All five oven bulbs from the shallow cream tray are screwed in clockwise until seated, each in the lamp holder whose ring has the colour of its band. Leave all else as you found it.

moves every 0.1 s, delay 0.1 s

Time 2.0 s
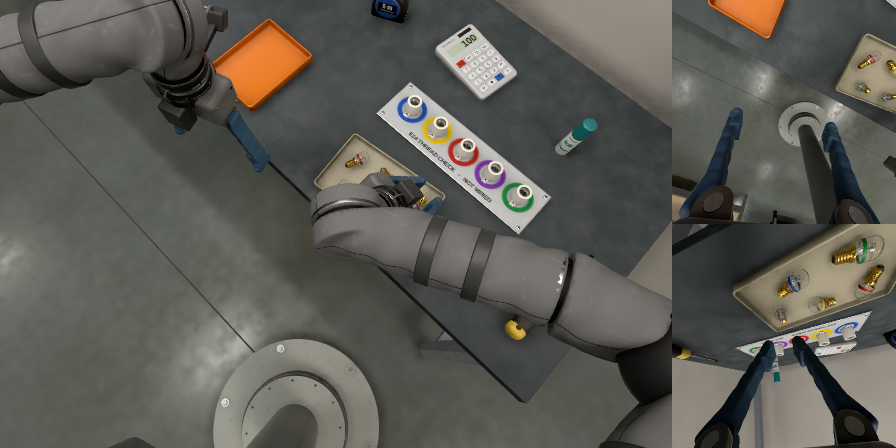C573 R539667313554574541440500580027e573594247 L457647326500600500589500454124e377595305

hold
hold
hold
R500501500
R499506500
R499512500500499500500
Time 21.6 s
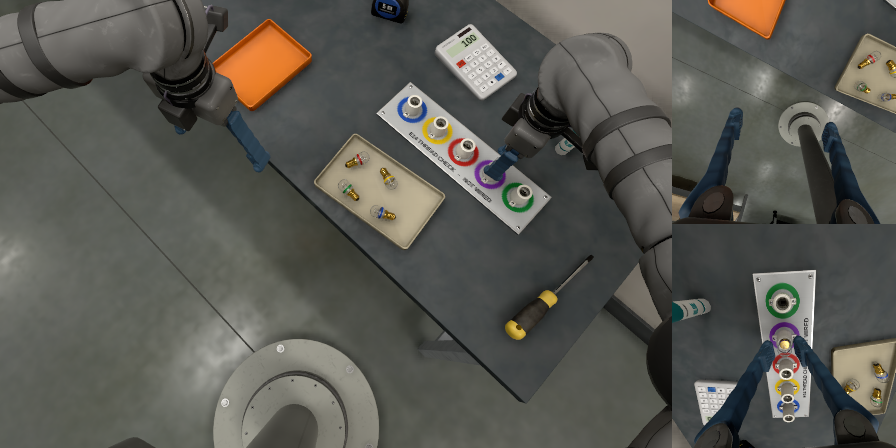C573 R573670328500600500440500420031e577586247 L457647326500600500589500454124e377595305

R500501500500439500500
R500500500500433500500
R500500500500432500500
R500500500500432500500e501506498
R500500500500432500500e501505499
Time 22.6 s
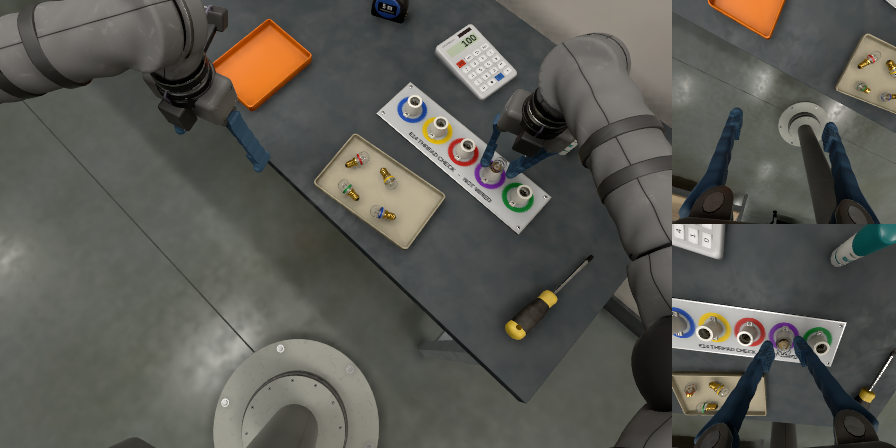C573 R573670328500600500596500473031e577593245 L457647326500600500589500454124e377595305

R500501500500432500500
R500500500500432500500
R500500500500431500500
R500500500500431500500
R500500500500432500500
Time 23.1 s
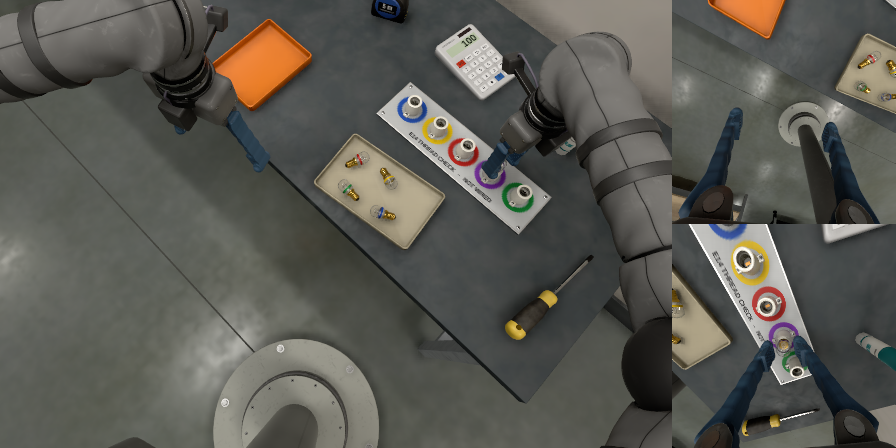C573 R573670328499600500572501569031e576596245 L457647326500600500589500454124e377595305

R500500501501432500500e500504499
R500500500501432500500e500503499
R500500500500432500500e500503499
R500500500500432500500e499505499
R499500500500432500500e499505499
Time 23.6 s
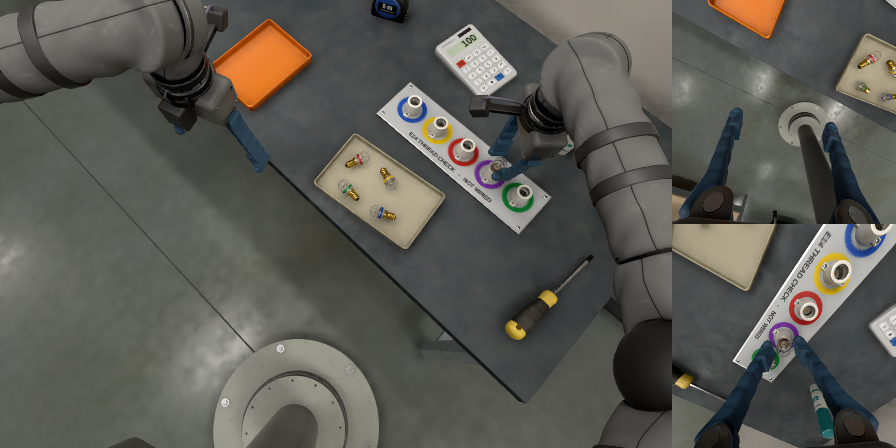C573 R573670328500600500478500598031e576598245 L457647326500600500589500454124e377595305

R500500500501432500500e500505499
R499500500501431500500e500505499
R500500500500432500500e499505499
R500501500500435500483e499504500
R500500500500455500500
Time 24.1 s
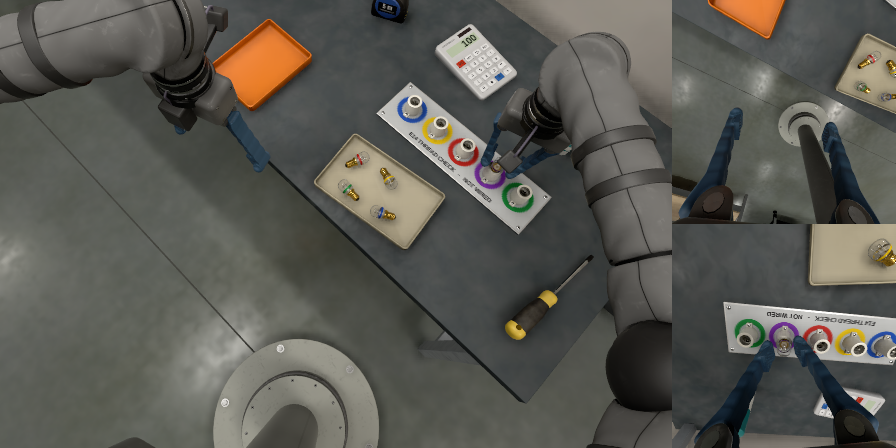C573 R573670328500600500405500531031e575600245 L457647326500600500589500454124e377595305

R501500500500477500500
hold
hold
hold
R500500500500504500493
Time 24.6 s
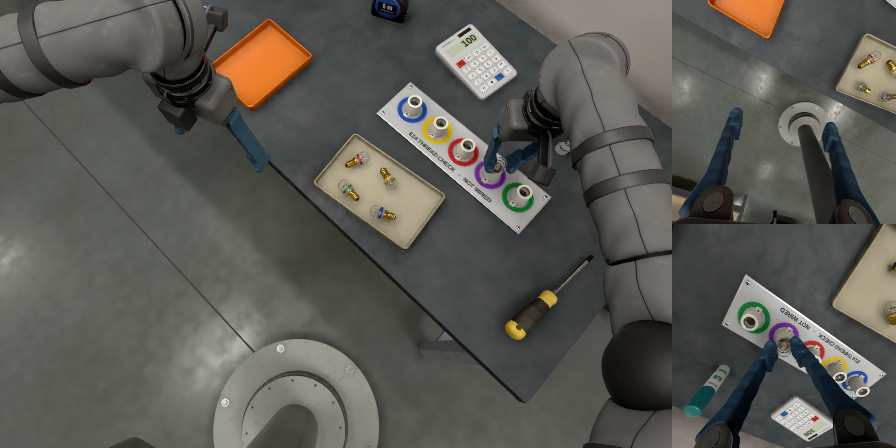C573 R573670328500600500400500502020e575600245 L457647326500600500589500454124e377595305

R500500500500523499504
R500500500500546499500
R500500500500563500500
R500500500500570500500
R500500500500571500500
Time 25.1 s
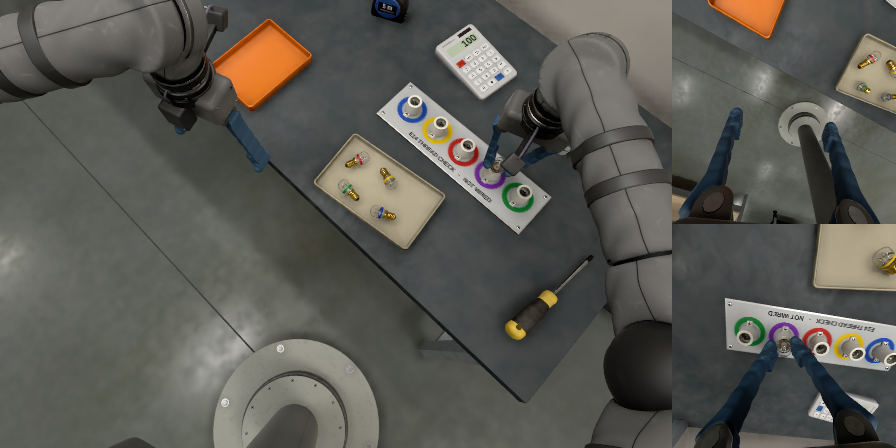C573 R573670328500600500422500562020e576600245 L457647326500600500589500454124e377595305

R500500500500571500500e501493501
R500500500500571500500e501492501
R500500500500571500500e501492501
R500500500500571500500e501494501
R500500500500571500500e500494501
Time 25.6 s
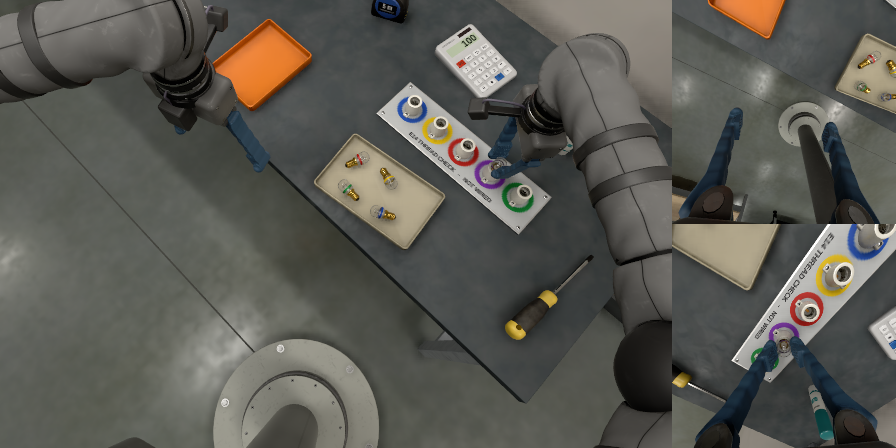C573 R573670328500600500517500599020e577597245 L457647326500600500589500454124e377595305

R500500500500571500500e500494502
R500500500500571500500e500494502
R500500500500571500500e500494502
R500500500500571500500e500493502
R500500500500571500500
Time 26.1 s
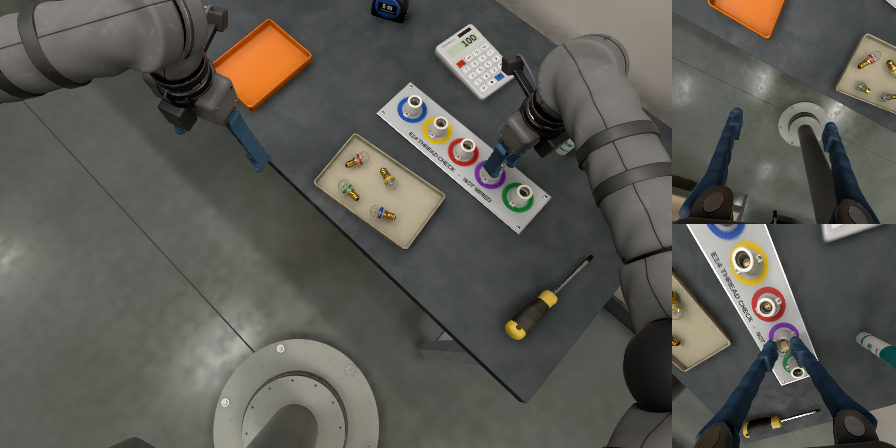C573 R573671328500600500595500532020e577594245 L457647326500600500589500454124e377595305

R500500500500571500500
R500500500500571500500
R500500500500571501500
R500500500500571501500e500491502
R500500500500571500500
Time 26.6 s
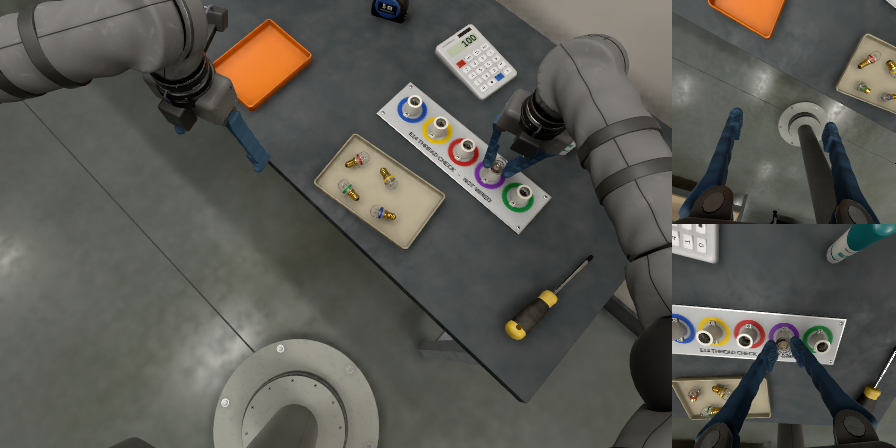C573 R573671328500600500574500432020e577592245 L457647326500600500589500454124e377595305

R500500500500571500500
R500500500500571500500
R500500500500571500500
R500500500500569500500
R500500500500560500500e499491502
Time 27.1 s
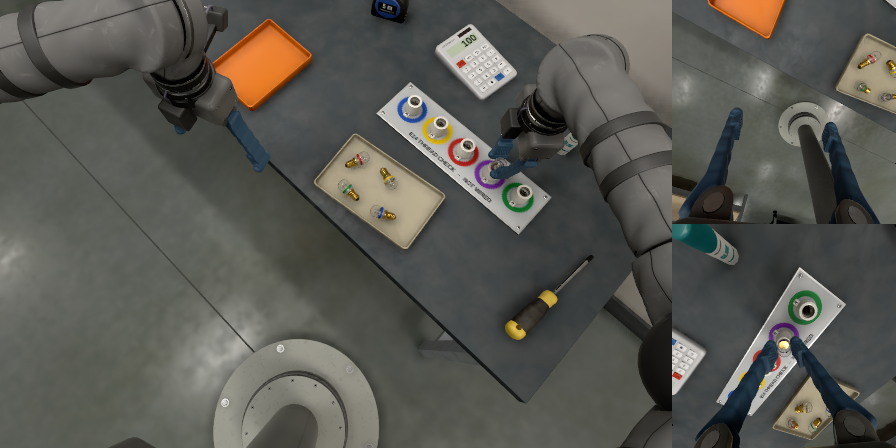C573 R573671328500600500477500403021e577589246 L457647326500600500589500454124e377595305

R500500500500547500500
R500500500500529500500
hold
hold
hold
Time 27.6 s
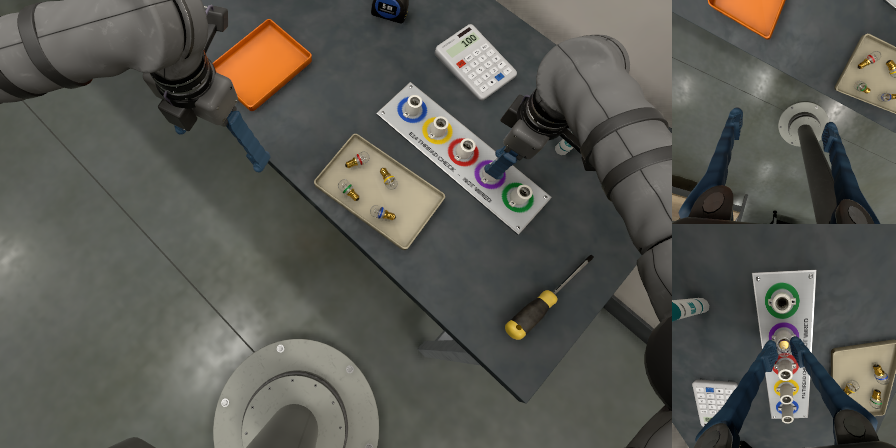C573 R573671328500600500438500421020e576587247 L457647326500600500589500454124e377595305

hold
R501499500500500500513
hold
hold
R500500500
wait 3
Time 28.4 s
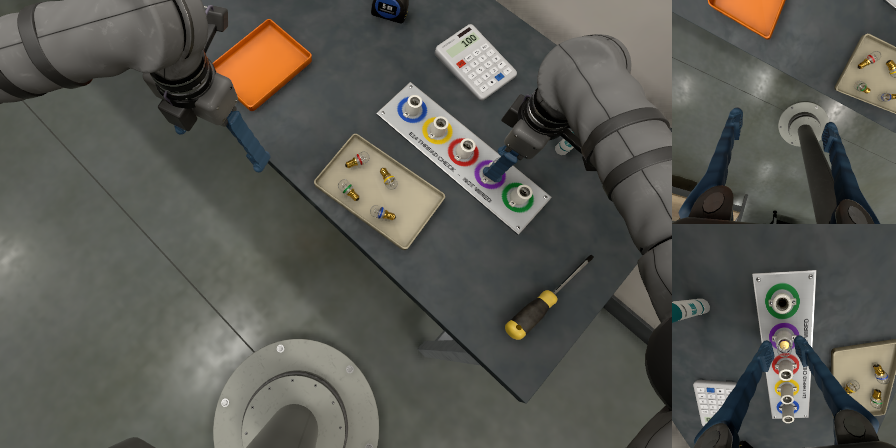C573 R573671328500600500438500421033e577587247 L457647326500600500589500454124e377595305

hold
R499485500500497500500
R498470500500490500500
R494461500501473500500
R488465499502456500500
R483475499503445500500
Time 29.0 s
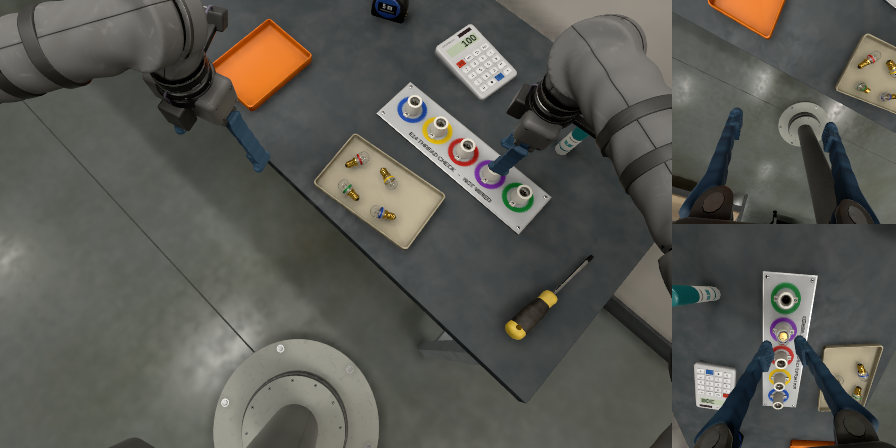C573 R571660328500600501462501408033e579581245 L457647326500600500589500454124e377595305

R479483499504441500500
R476491498504441500500
R473496498505441499500e507505494
R470499498505441499500
R467502498506440498500
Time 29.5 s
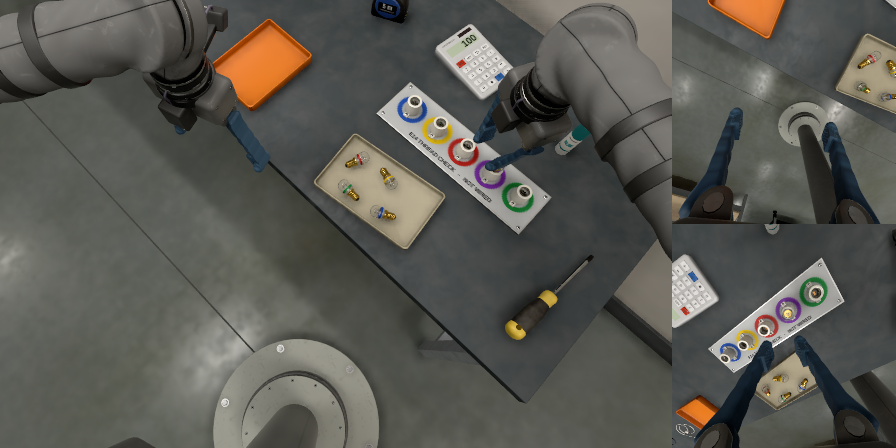C573 R560655327498600507548507413033e583582242 L457647326500600500589500454124e377595305

R463505497507440497500
R460507497507441496500
R456510497508441495500
R453513497508441495500
R448519496508442494500
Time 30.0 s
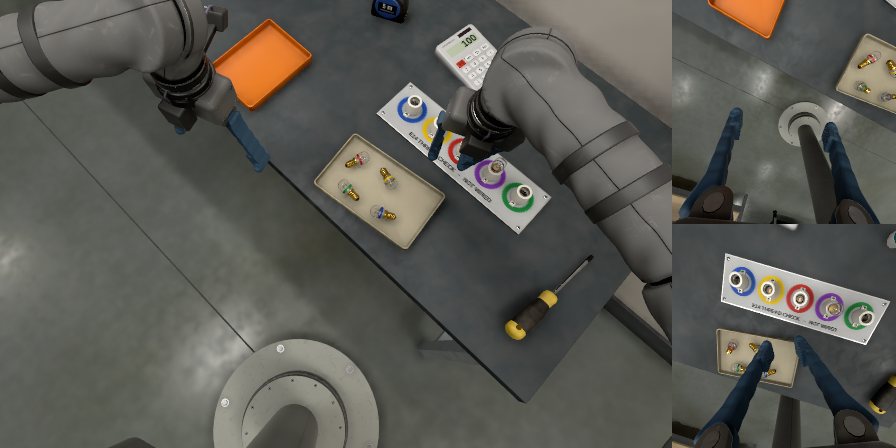C573 R543659326494599514598508485033e583590241 L457647326500600500589500454124e377595305

R447524495508445493500
R455527496507459495500
R469526497505475497500
R485518499502489499500
hold
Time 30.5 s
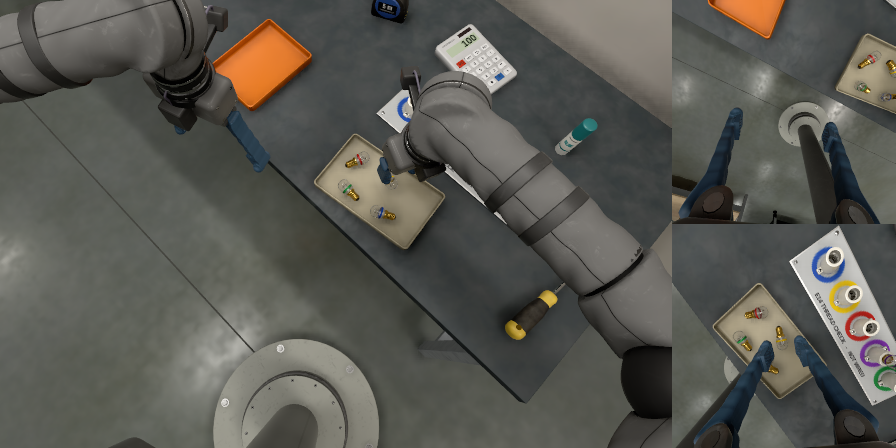C573 R526669324492598519592500540033e578600243 L457647326500600500589500454124e377595305

R499503500
hold
hold
R500506499
R499512499500499500500
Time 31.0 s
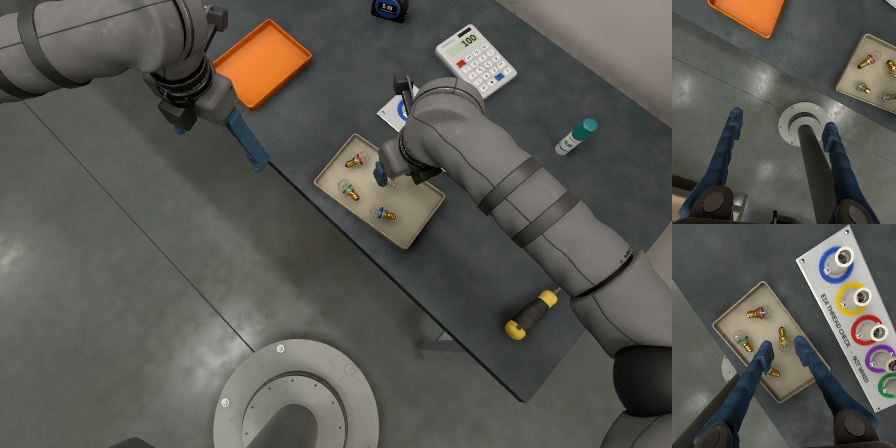C573 R526670324491598519591500541033e578601243 L457647326500600500589500454124e377595305

R499518499
R499519500
R500518500
R501516500
R500512500
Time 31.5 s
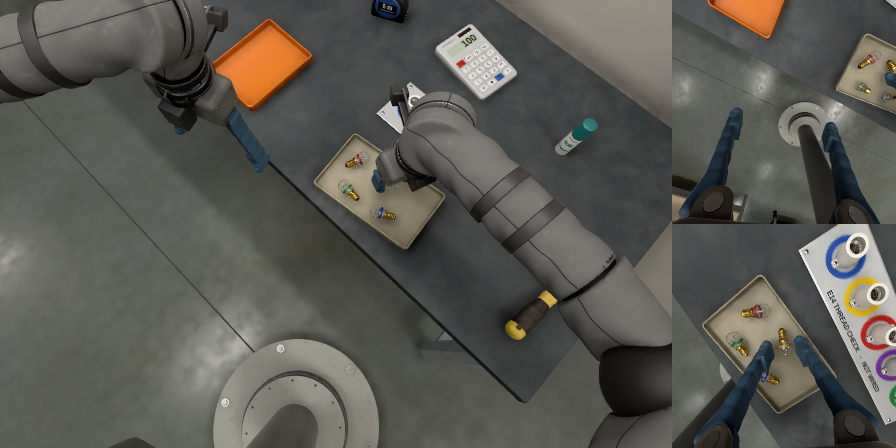C573 R525678324491598518591500542033e576605242 L457647326500600500589500454124e377595305

R500509500
R500506500
hold
hold
R500500500500500500480
hold
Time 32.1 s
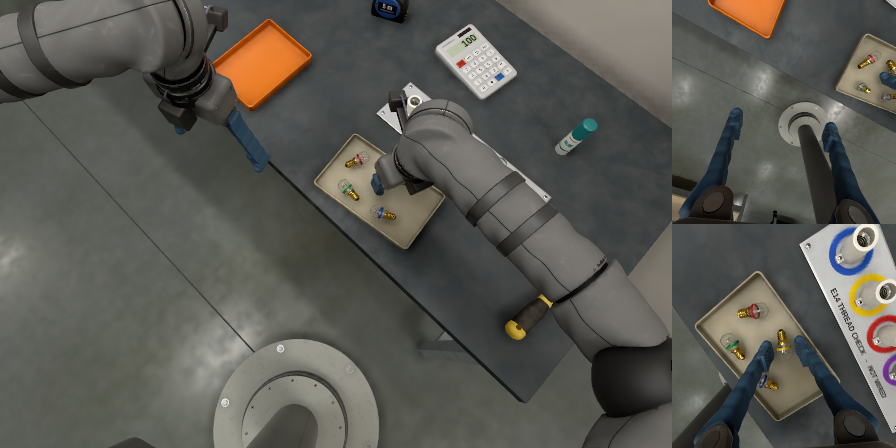C573 R525680324491598519591500542033e576607242 L457647326500600500589500454124e377595305

hold
hold
hold
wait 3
R500485500
R501469500501498499500
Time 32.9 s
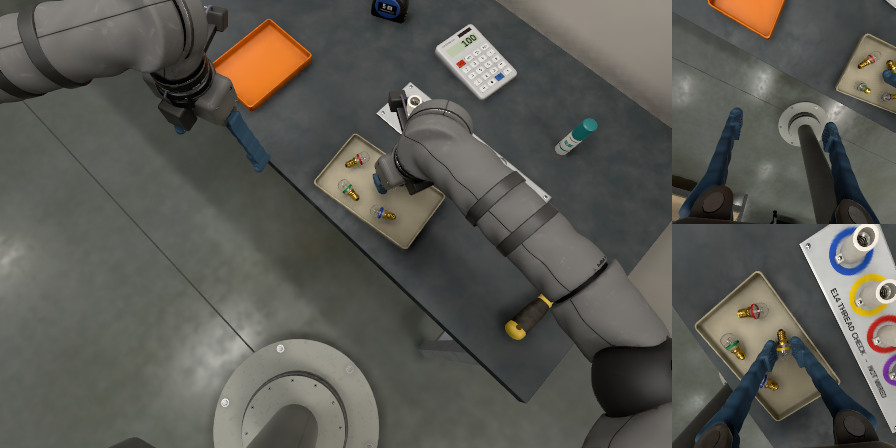C573 R525680324491598519591500542020e576606242 L457647326500600500589500454124e377595305

R503450503506489493504
R505444506510477485500
R508450510514465476500
R512463513515458469500
R514477515515455464500e503483502
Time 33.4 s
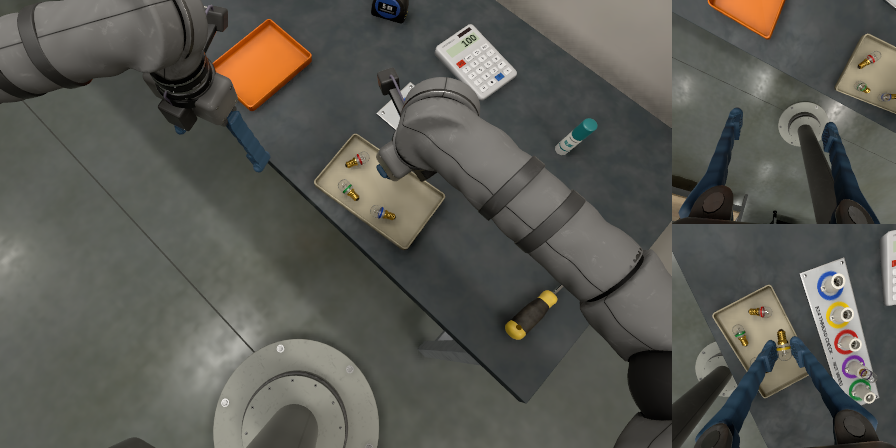C573 R527660326502595530573478565020e580595243 L457647326500600500589500454124e377595305

R516483517513455461500e501487502
R517489518510456458500
R518492520508458455500
R519496522506461452500
R520498523504464450500
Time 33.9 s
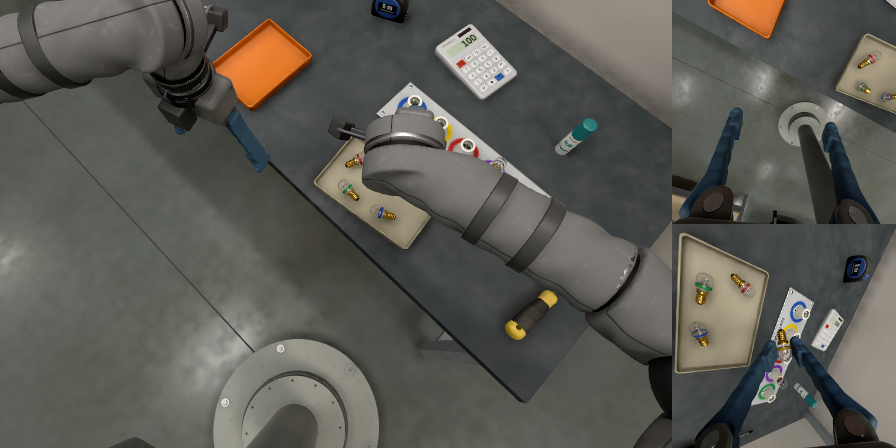C573 R535654334528578556493443582020e579591244 L457647326500600500589500454124e377595305

R522501525501467448500
R525505527499470447500e482494513
R528513531497474446500e476498515
R530521532496479449500
R524527526497486464500
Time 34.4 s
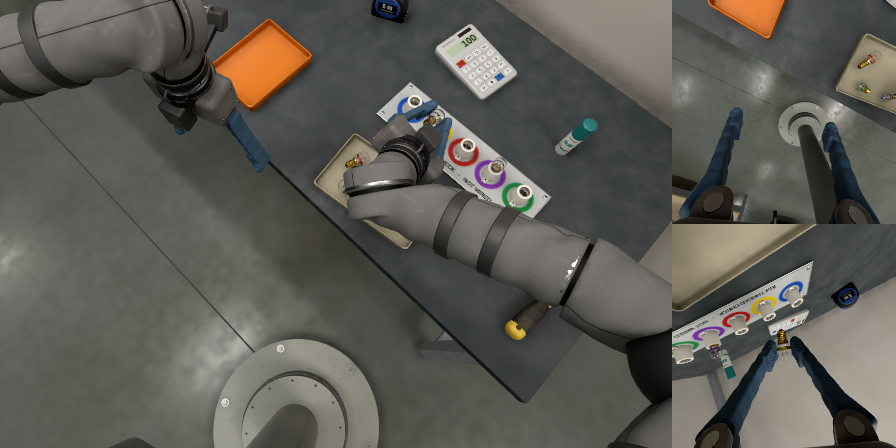C573 R545656346547547574424480561020e570590250 L457647326500600500589500454124e377595305

R516528517498493481500
R507521508
hold
hold
hold
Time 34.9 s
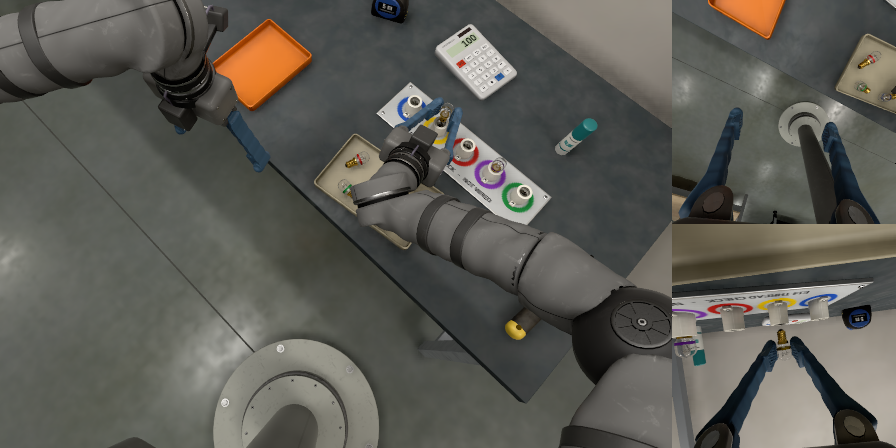C573 R551665352551536578416501554020e566595251 L457647326500600500589500454124e377595305

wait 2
R500502500
R501505500
R500507500
R500508500
R500507500
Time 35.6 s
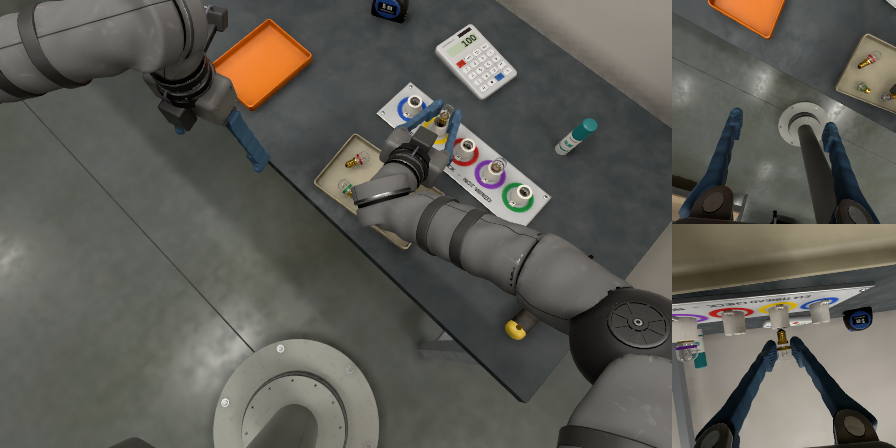C573 R551666352551537578416501554020e565596251 L457647326500600500589500454124e377595305

R500507500
R500506500
R500506499
R500505499
R500504500
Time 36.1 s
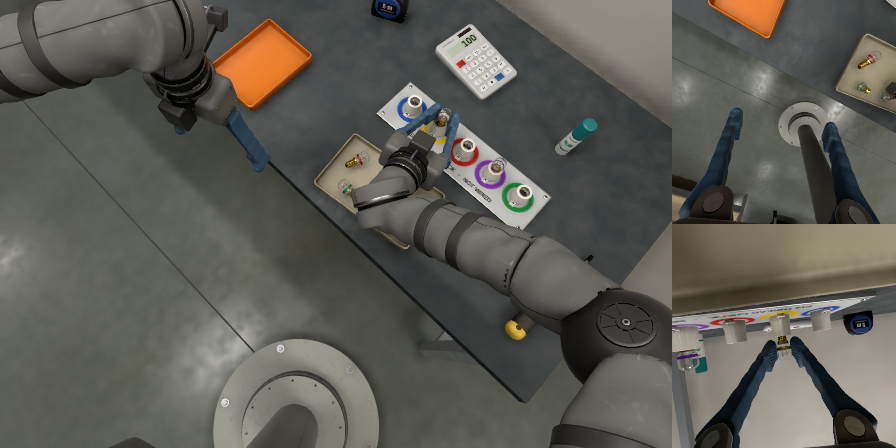C573 R551669352551537578416501554020e565598251 L457647326500600500589500454124e377595305

R500503500
hold
hold
R500500500500500500500
hold
hold
hold
R500500500500500500513
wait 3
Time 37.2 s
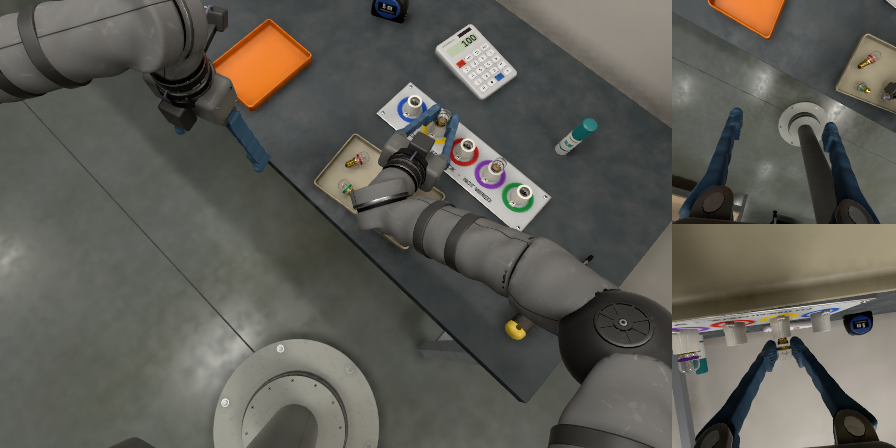C573 R551669352551536578416501554021e565598251 L457647326500600500589500454124e377595305

hold
hold
R500501500497499500500
R500502500492498501500
R500502499485496502500
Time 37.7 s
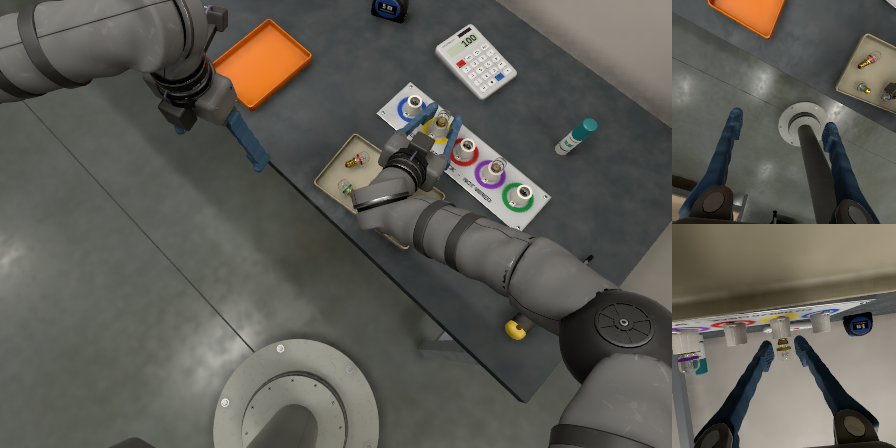C573 R551670352550538578416502554033e565598251 L457647326500600500589500454124e377595305

R500501499478494504500
R500500498473491505500
R500499499470489506500
R499498499470487507500
R498497499471486507500
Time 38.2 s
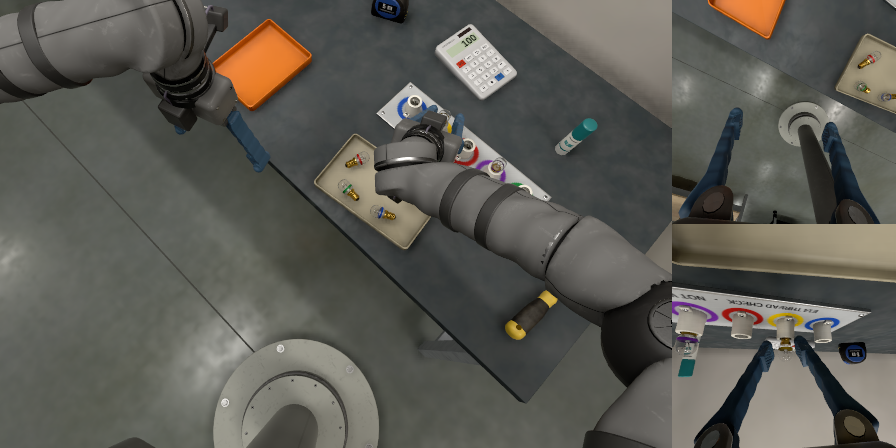C573 R551670351538569562409515539033e568584252 L457647326500600500589500454124e377595305

R498497499471484507500
R499497500472482507500
R498498500472479508500
R498498500473475509500
R498499499475473508500
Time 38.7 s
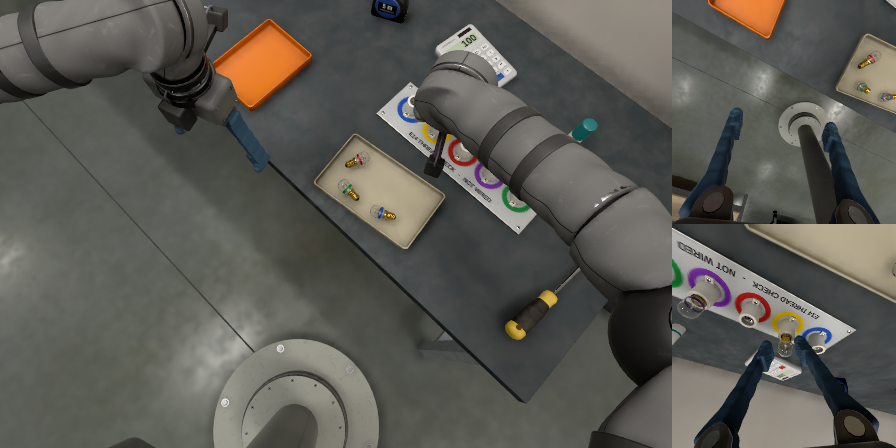C573 R550669351516593534401515506033e565584253 L457647326500600500589500454124e377595305

R498499499481474506500
R498500498488478504484
R499500499494487502500
hold
hold
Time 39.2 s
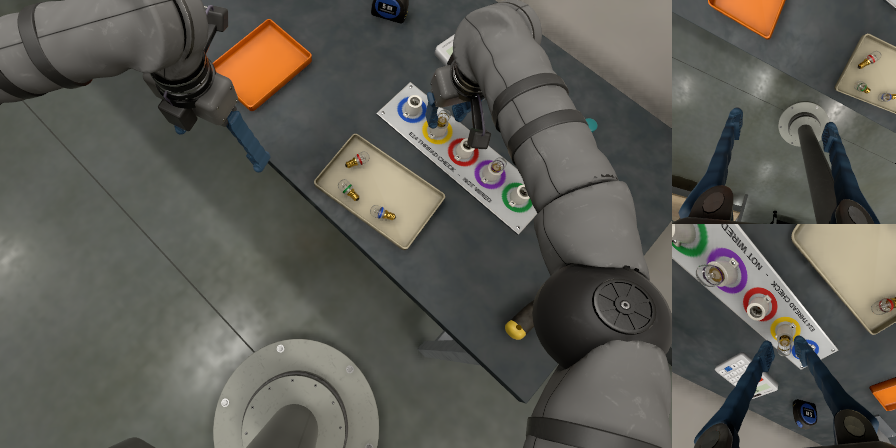C573 R550669351502598519403507476021e554590257 L457647326500600500589500454124e377595305

hold
hold
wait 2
R501501500501524504500
R501501500501548509500
R501501500502567513500e498496501
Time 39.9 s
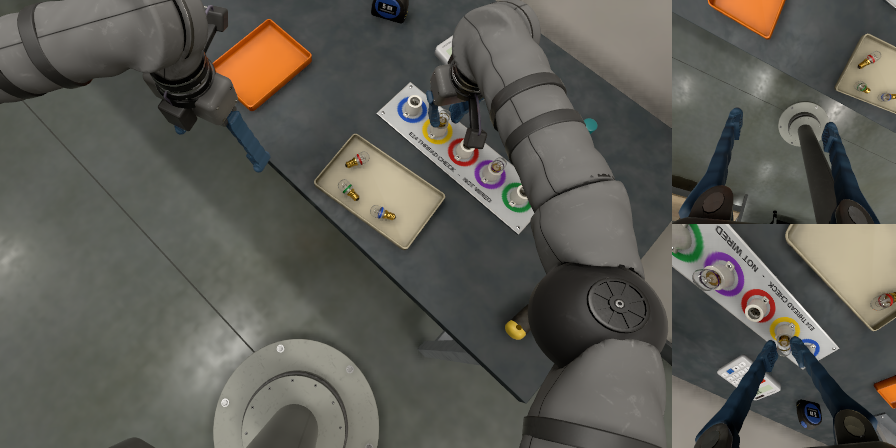C573 R550669351503598519400503500021e554590257 L457647326500600500589500454124e377595305

R500501500502571514500e498495501
R500501500502572514500e499494501
R500500500502573514500e499496501
R500500500502573515500e500496500
R500500500502573514500e501496500
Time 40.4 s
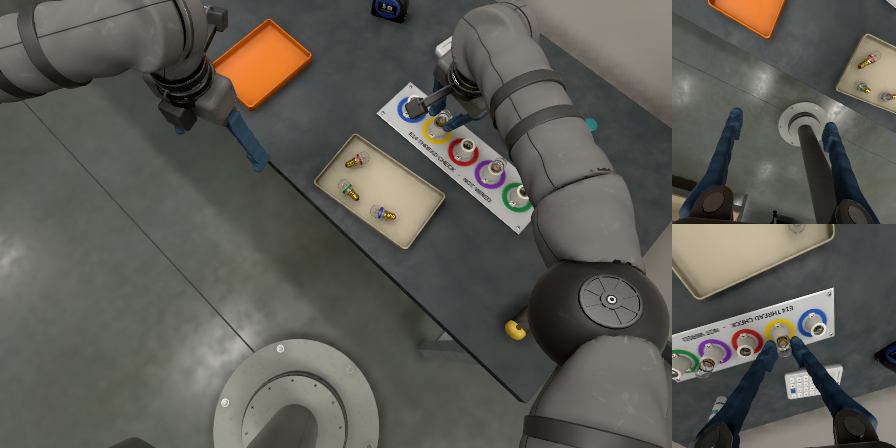C573 R550669351503598518454485588021e553588257 L457647326500600500589500454124e377595305

R500500500503572514500e501495500
R500500501503572514500e501495500
R500500501503572514500e500495500
R500500501502573514500e499495501
R500500501502573514500e498496501
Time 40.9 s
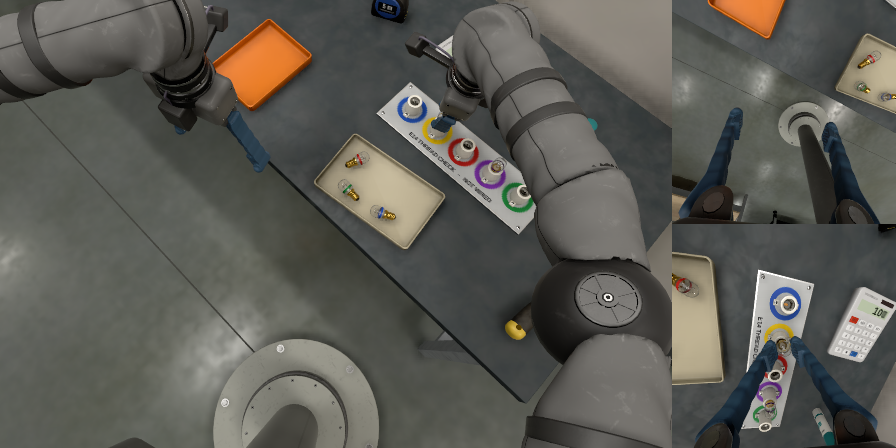C573 R550669351503598519560483579021e553586257 L457647326500600500589500454124e377595305

R500500501502572514500
R500500501502572514500
R500500501502572514500
R501500501502573515500
R501500501502573515500
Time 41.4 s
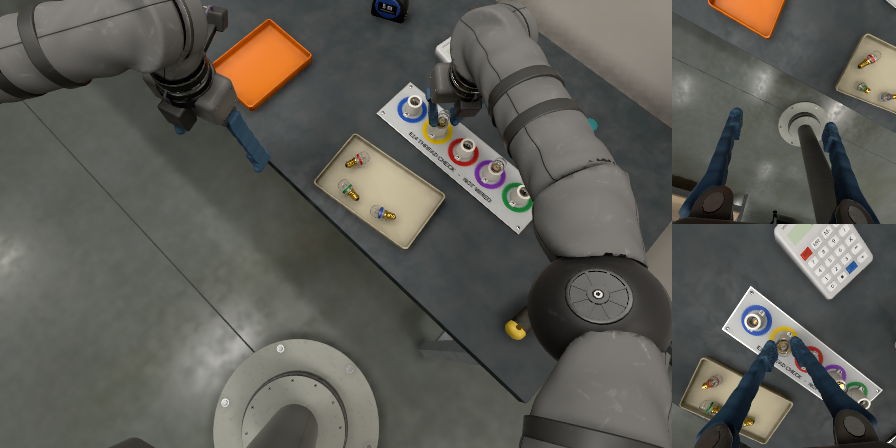C573 R550669351503598519600498493021e552585258 L457647326500600500589500454124e377595305

R501500501503573515500
R501500500502572514500
R500500500503572514500e504501499
R500500500502572514500e502501499
R500500500503573514500e504502499
